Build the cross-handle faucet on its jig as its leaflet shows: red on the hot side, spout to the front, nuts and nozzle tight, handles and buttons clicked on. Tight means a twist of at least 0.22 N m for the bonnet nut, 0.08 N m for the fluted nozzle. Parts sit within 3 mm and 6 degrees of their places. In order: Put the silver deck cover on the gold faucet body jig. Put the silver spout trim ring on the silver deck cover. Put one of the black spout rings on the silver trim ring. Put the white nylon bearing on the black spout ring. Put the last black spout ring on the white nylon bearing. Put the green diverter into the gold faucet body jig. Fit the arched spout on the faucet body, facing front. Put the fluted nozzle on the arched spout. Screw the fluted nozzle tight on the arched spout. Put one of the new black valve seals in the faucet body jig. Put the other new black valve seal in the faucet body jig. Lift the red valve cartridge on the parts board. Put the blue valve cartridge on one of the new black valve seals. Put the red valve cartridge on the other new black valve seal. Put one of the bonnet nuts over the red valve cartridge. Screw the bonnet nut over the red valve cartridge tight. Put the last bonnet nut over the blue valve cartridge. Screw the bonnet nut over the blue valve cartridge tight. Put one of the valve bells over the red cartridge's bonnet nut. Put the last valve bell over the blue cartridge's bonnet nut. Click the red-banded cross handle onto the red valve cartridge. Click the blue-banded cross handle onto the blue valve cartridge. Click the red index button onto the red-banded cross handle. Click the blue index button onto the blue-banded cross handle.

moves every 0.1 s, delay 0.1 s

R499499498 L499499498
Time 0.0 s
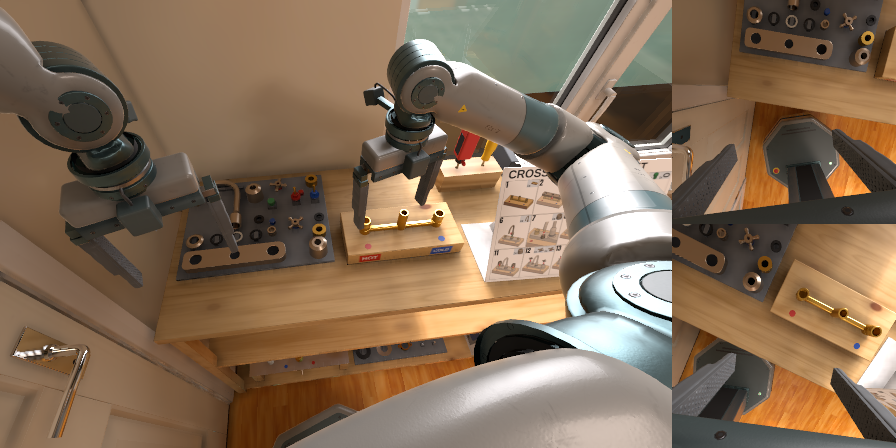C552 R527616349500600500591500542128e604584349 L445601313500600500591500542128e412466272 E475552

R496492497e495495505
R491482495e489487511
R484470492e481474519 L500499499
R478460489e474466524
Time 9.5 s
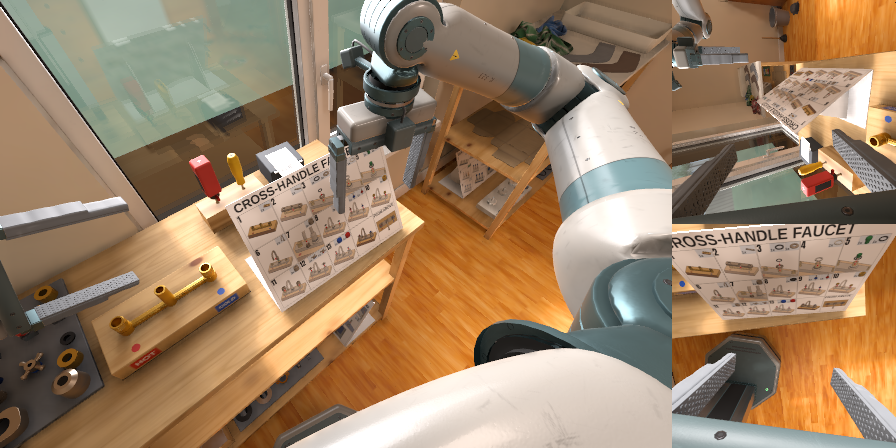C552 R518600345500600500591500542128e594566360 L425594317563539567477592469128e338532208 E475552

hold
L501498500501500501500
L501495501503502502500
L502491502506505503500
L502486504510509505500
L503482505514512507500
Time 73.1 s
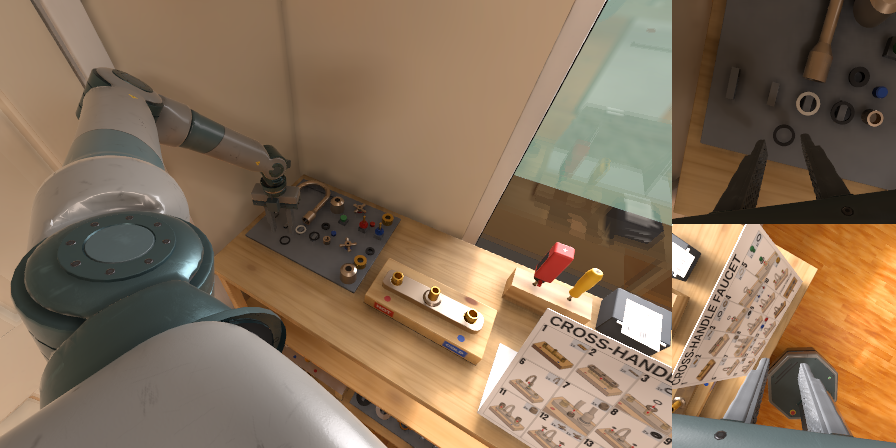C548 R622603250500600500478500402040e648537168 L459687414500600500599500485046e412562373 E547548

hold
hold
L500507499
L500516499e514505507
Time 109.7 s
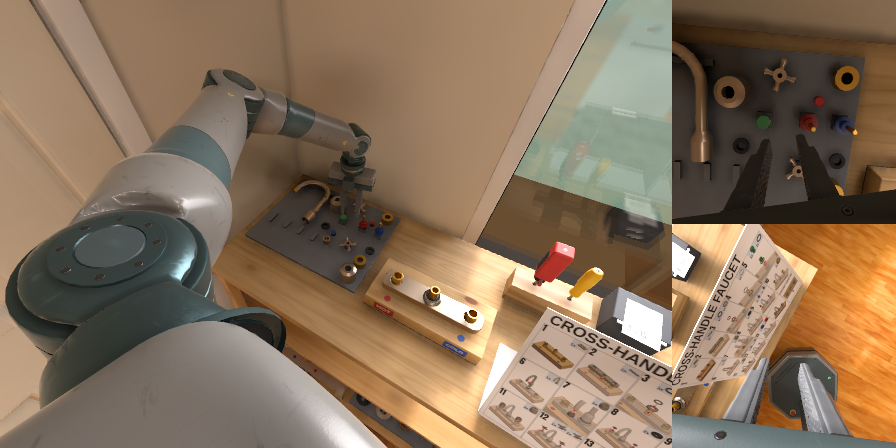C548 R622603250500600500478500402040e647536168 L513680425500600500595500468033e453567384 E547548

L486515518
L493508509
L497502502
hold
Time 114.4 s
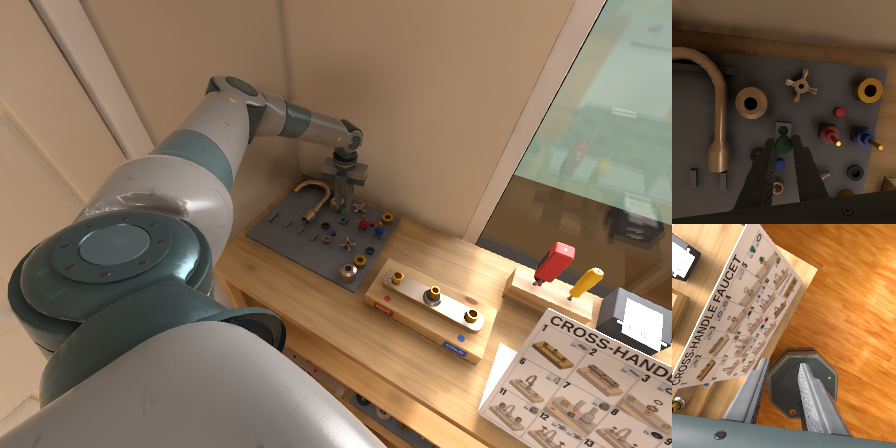C548 R622603250500600500478500402040e647536168 L508681432499600500595500469021e453569384 E547548

L534487450
L538486445
L540486442
L539487442
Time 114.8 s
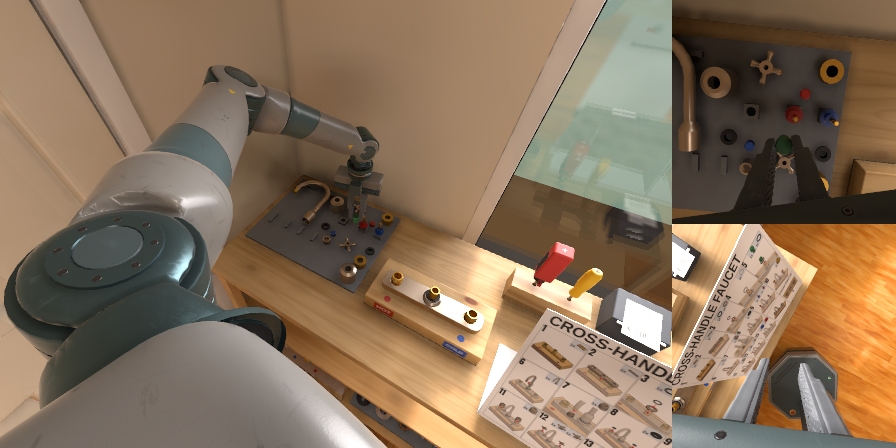C548 R622603250500600500478500402040e647537168 L519678417499600500595501469021e454565385 E547548

L539487441
L539486442
L540486441499501499500e527494502
L540486442
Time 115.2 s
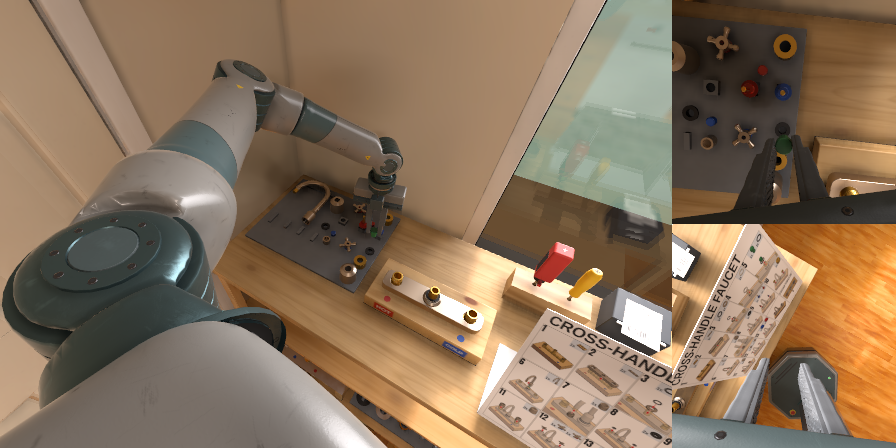C548 R622603250500600500478500402040e647537168 L531674399499600500595501469021e458563385 E547548

L539486442
L539486442
L539486442
L539486442
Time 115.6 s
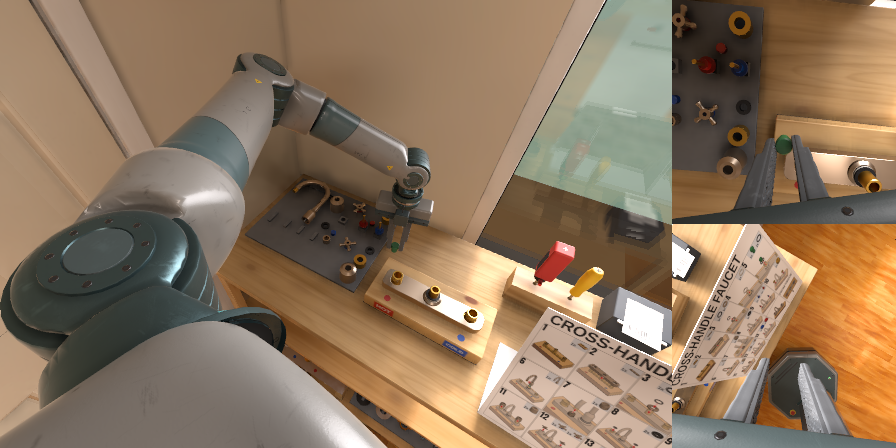C548 R622602250500600500478500402040e647536168 L543669381500600500595500468021e467561386 E547548

L540486442
L539487442e547499493
L538490444e549499491
L532497452
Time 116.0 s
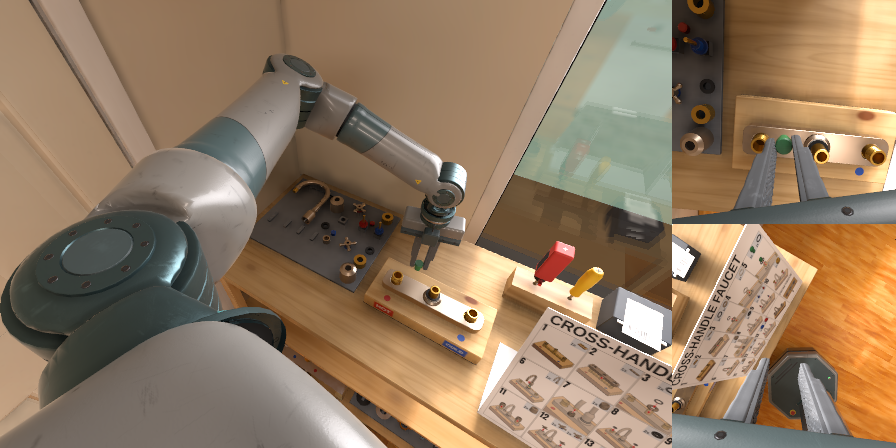C548 R622602250500600500478500402040e647536168 L556666364500600500595500468021e480561384 E547548

L524504463
L514506477500500499500
L507504488
hold
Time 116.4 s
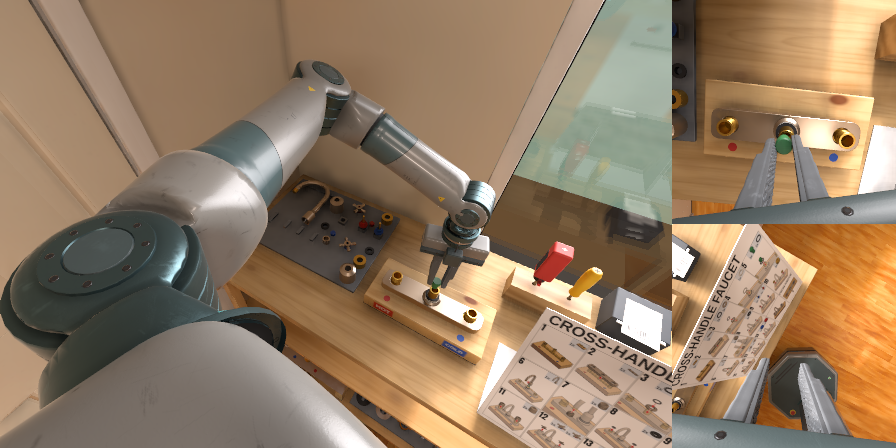C548 R622603250500600500478500402040e647536169 L563667352500600500595500468021e491562382 E547548

hold
hold
hold
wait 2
L498500501
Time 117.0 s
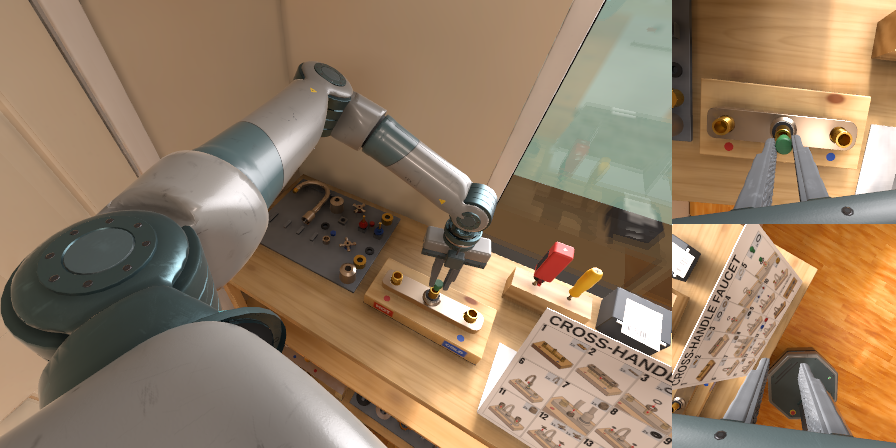C548 R622603250500600500478500402040e647536168 L564667352501600500595499468021e492563381 E547548

hold
hold
L499500500
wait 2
L499500499
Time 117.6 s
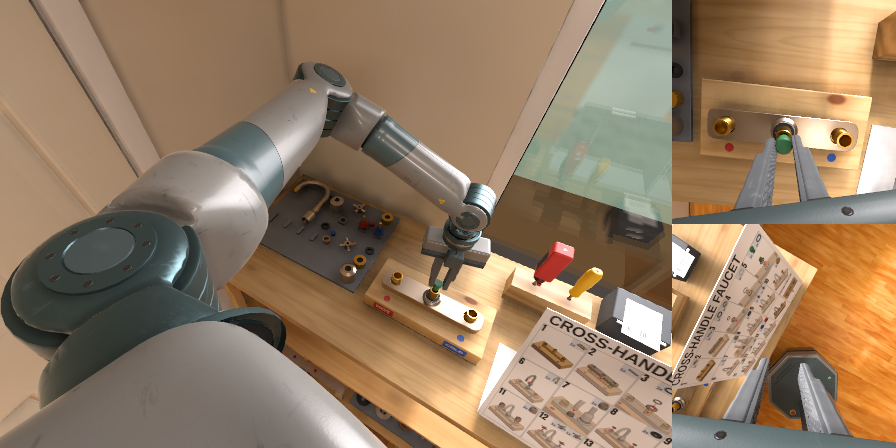C548 R622603250500600500478500402040e647536168 L564667352501600500595499468021e492563381 E547548

L499502499500499501500
L499507499
L499511500
L499510500
hold
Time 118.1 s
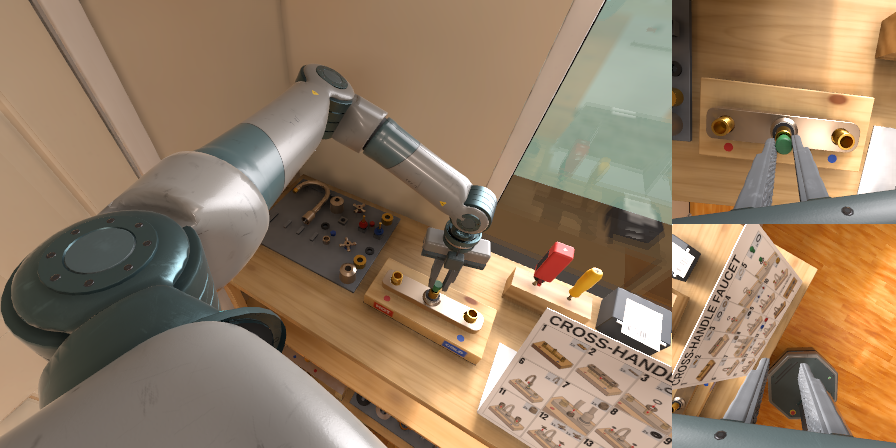C548 R622603250500600500478500402040e647536168 L564669352500600500595500469021e493564381 E547548

hold
hold
hold
L499504499
L499508499
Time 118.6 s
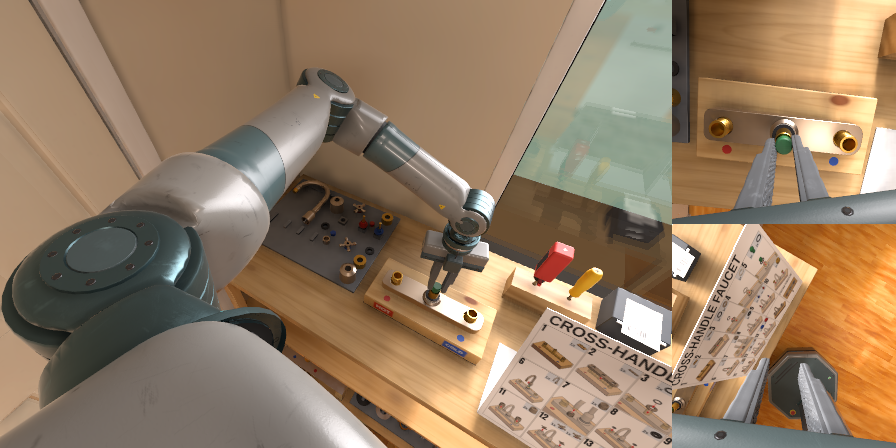C548 R622603250500600500478500402040e647536168 L564671352500600500595500469021e493565381 E547548

L499510500
L499508500
hold
hold
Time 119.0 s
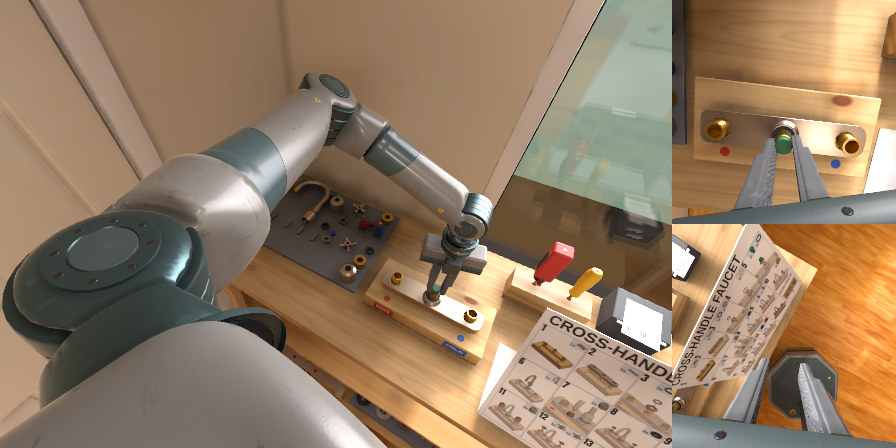C548 R622603250500600500478500402040e647536168 L564674352499600500595500469021e493567380 E547548

hold
L499500500501500500515
L499500500500500500511
hold
hold
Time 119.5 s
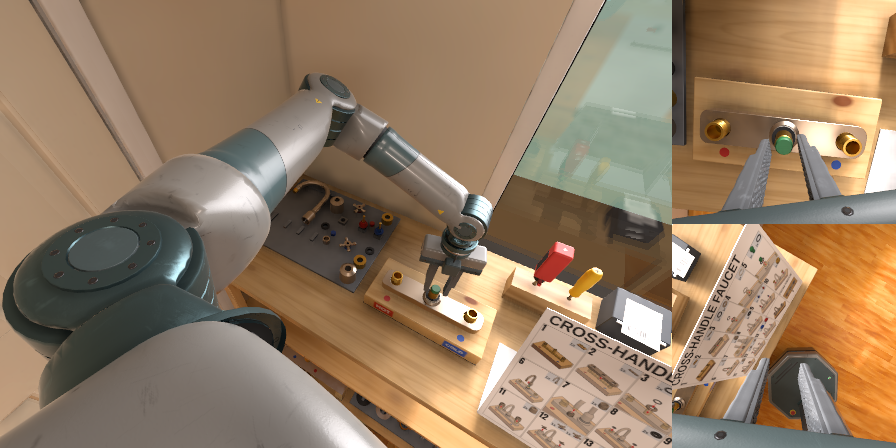C548 R622603250500600500478500402040e647536168 L564674352500600500595501469032e494567380 E547548

hold
hold
L499492499
L498486500501499500500
L494481506501494500500
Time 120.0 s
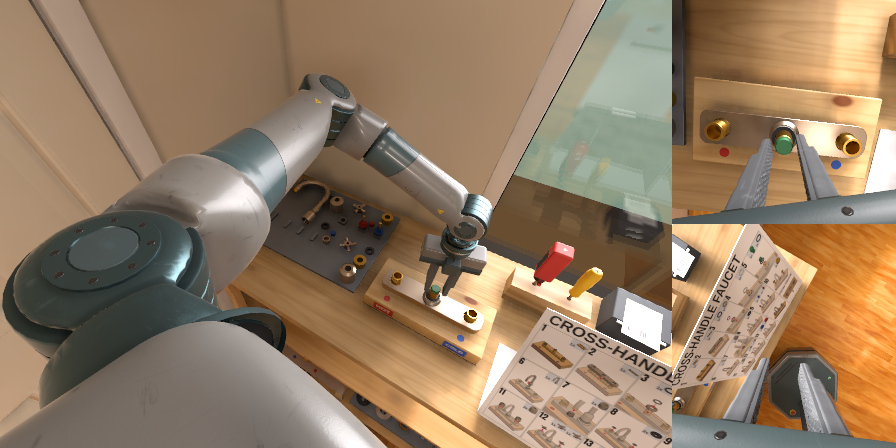C548 R622603250500600500478500402040e647536168 L564674352499600500595500469032e493567380 E547548

L488481512500489500500
L481486520500482500500
L477492525500478500500
L474499528500475500500
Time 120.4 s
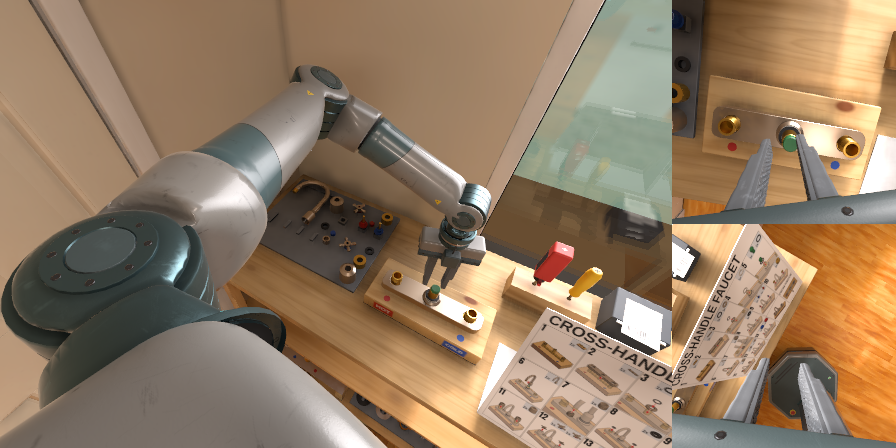C548 R622603250500600500478501402040e647536168 L561668355500600500598501478032e489564382 E547548

L474502529500474500500
L473505529500474500500e471500505
L474505529500474500496
L474505529500474500500
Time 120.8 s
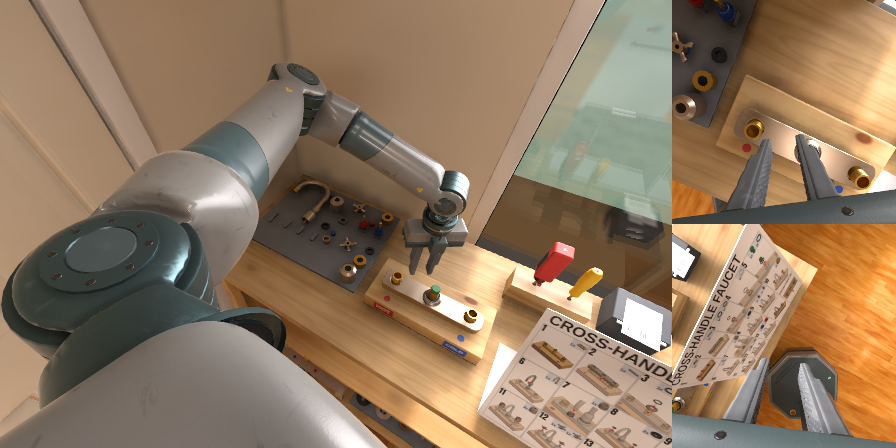C548 R622603250500600500478500402040e647536168 L554669364499600500600501505032e480564384 E547548

L474505529500474500500
L474505529500474500500
L474506529500474500500
L473506529501474500500
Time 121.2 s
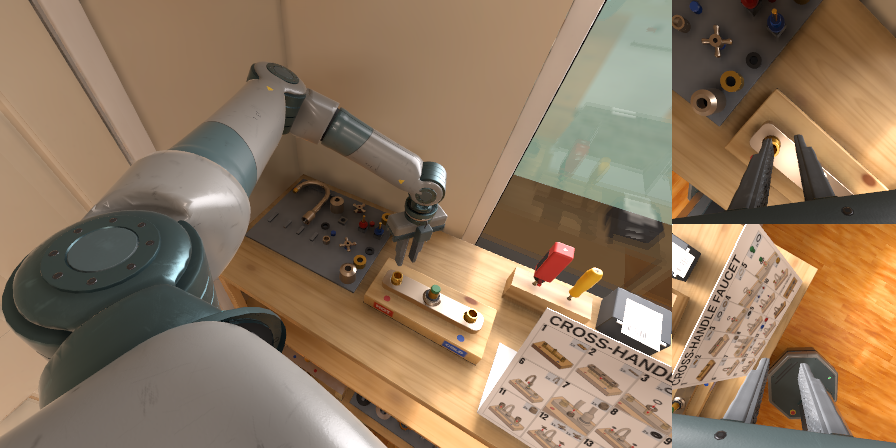C548 R622603250500600500478500402040e647536168 L547670372499600500595501530028e471564385 E547548

L474506528501474500500
L474505528501474500500
L474505529500474500500
L474505529500474500500e480501499
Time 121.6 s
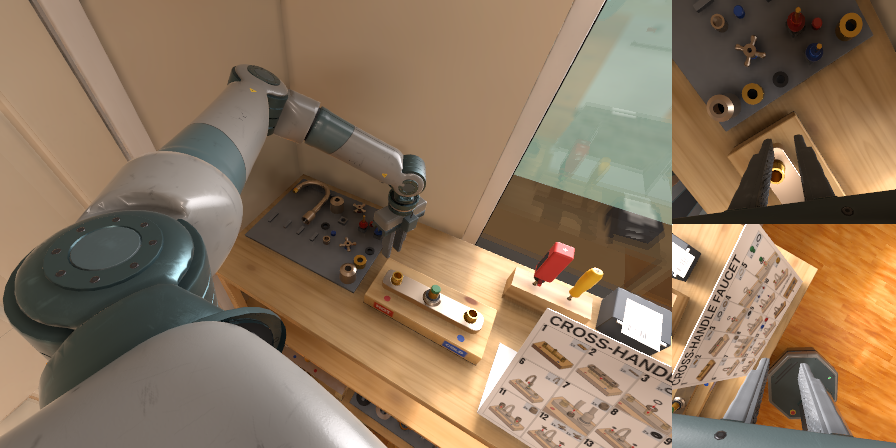C548 R622603250500600500478500402040e647536168 L539672381499600500583501555028e463565385 E547548

L474505529500473500500e482500499
L474505528501473500500e483500499
L474505529501474500500e484500499
L474505528501474500500
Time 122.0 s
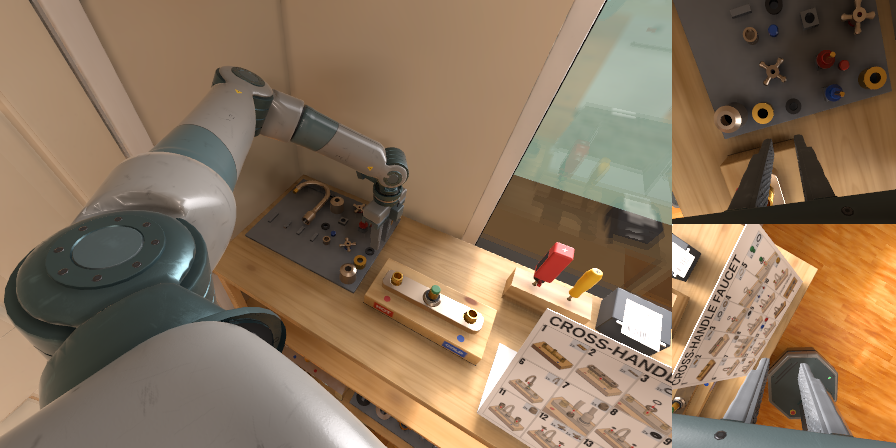C548 R622603250500600500478500402040e647537168 L530675392499600500561501579028e456566385 E547548

L474505529500474500500
L474505529500474500500
L474505529500474500500
L474506528501474500500
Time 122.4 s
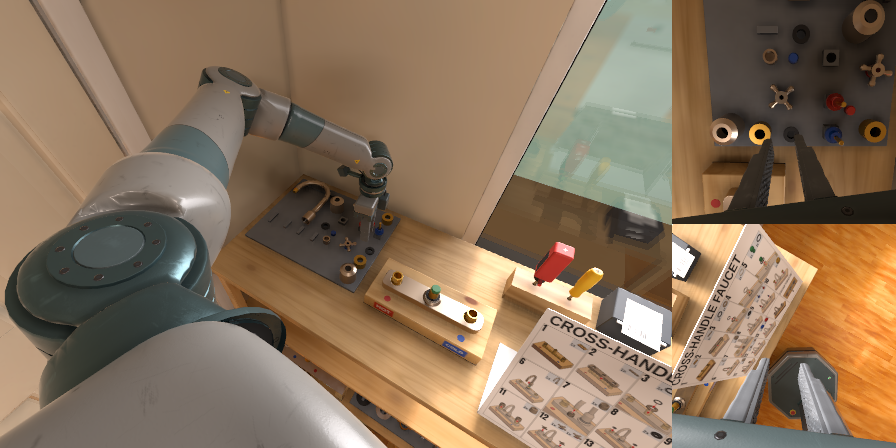C548 R622603250500600500478500402040e647536168 L523676401499600499537501593028e451566384 E547548

L475506528501474500500
L475505529501474500500
L475504529500474499500
L474505528500474500500
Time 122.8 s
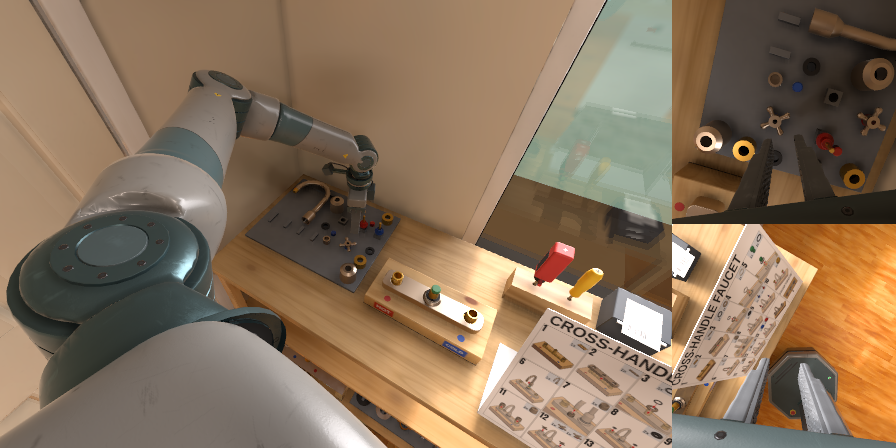C548 R622603250500600500478500402040e647536168 L515679410499600500509500600028e447567384 E547548

L474505528500474500500
L474505528501474500500
L474505529501474500500
L474505528501474500500
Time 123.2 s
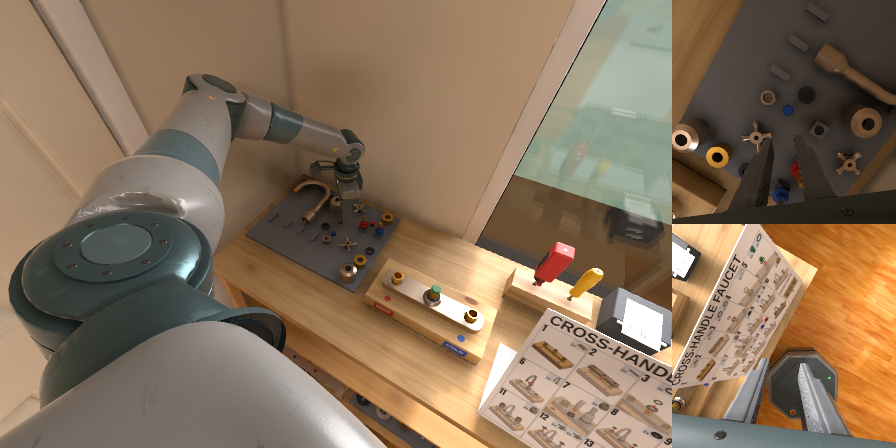C548 R622603250500600500478500402040e647536168 L507680419500600499481501598028e444568383 E547548

L474505529501474500500
L475505528501473500500e504504500
L475505528501473500500
L475505528500474500500
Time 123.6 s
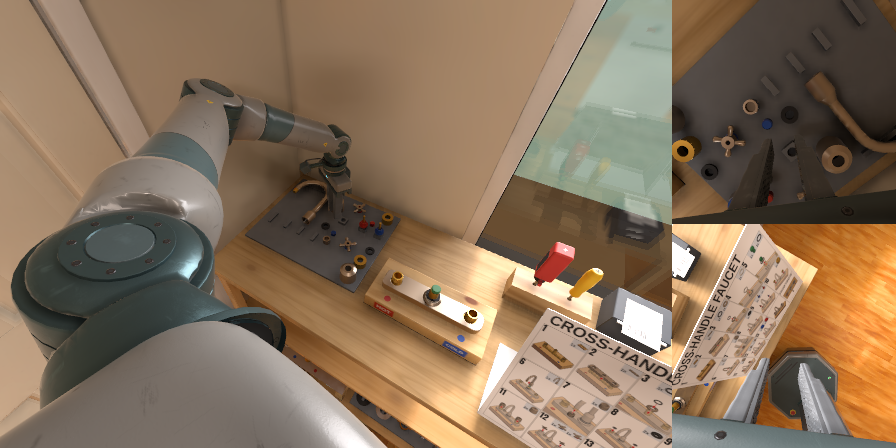C548 R622603250500600500478500402040e647536168 L499682429500600499454501589028e443570382 E547548

L474505529500474500500
L474505528500474500500
L475504528501474500500
L478504525501477500500
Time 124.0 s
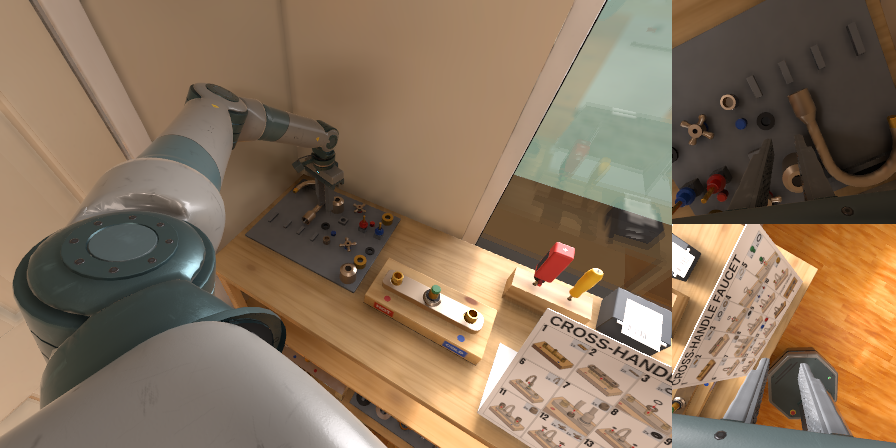C548 R622603250500600500478500402040e647536168 L491685438500600499431501572028e445572382 E547548

L481503521501480500500
L487502514501487500500
L492500507
hold
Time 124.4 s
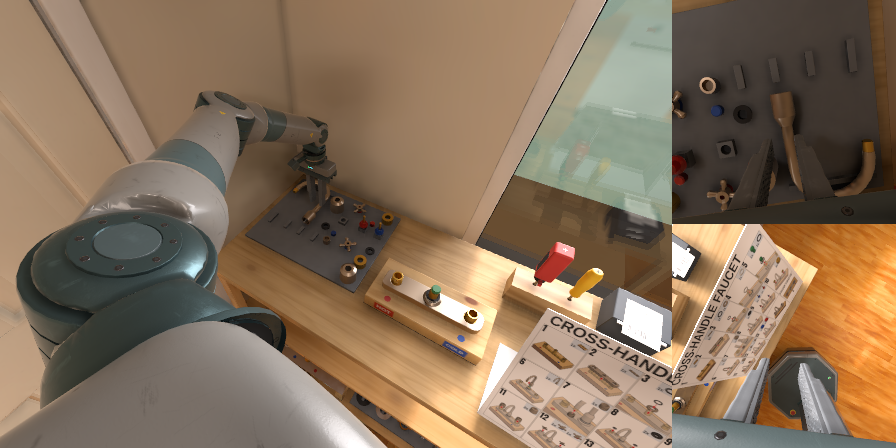C548 R622603250500600500478500402040e647536168 L485686445501600499416501554028e448575382 E547548

hold
hold
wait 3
L501498498
hold
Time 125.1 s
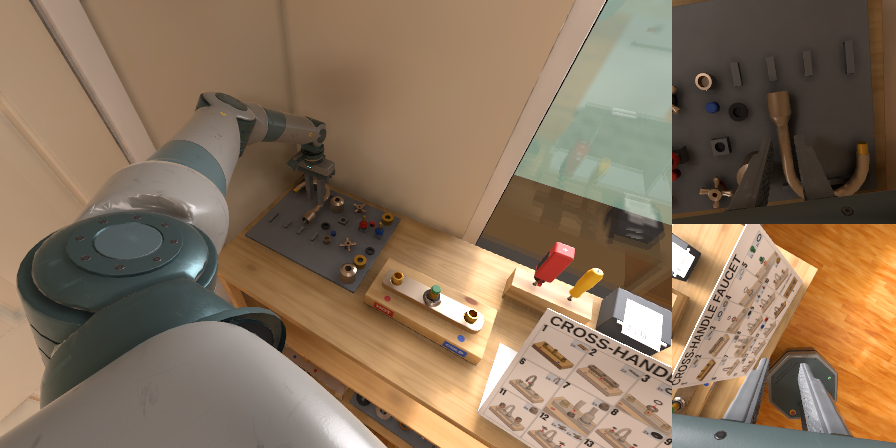C548 R622603250500600500478500402040e647536168 L484686446500600500415501552028e448576382 E547548

hold
hold
hold
L500510498500500501500
L499521497
